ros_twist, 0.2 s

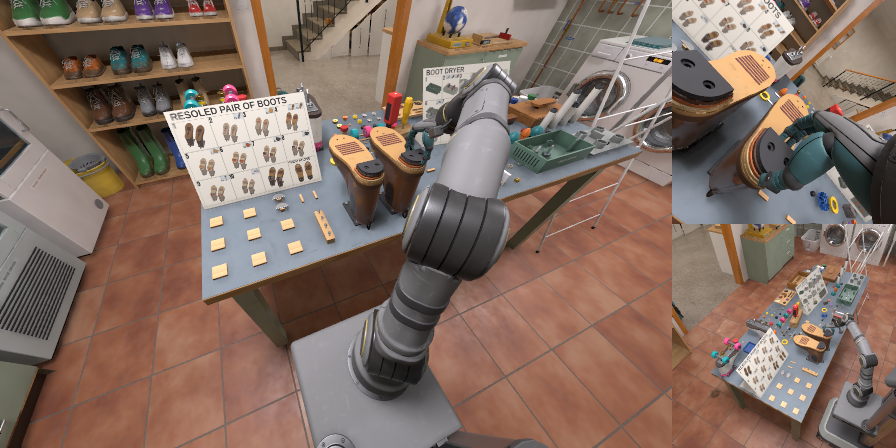R 417 -264 216, 1 -1 -100, 100 1 1, 50, tips 13 7 105, 18 69 105, 3 69 106. Base. Head -22 50. Camera 11 129 553, 60 -24 -77, -37 -93 0

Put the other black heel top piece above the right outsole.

twist: {linear: {x: -0.001, y: 0.000, z: 0.045}, angular: {x: 0.00, y: 0.00, z: 0.00}}
gripper: {position: 0.057}
thumb: {thumb_x: 0.001, thumb_y: -0.025, thumb_z: 0.000}
index: {index_x: 0.000, index_y: 0.027, index_z: 0.000}
middle: {middle_x: 0.000, middle_y: 0.025, middle_z: -0.001}
cmd_vel: {linear: {x: 0.000, y: 0.000}, angular: {z: 0.00}}
head: {pan: 0.00, tilt: 0.00}
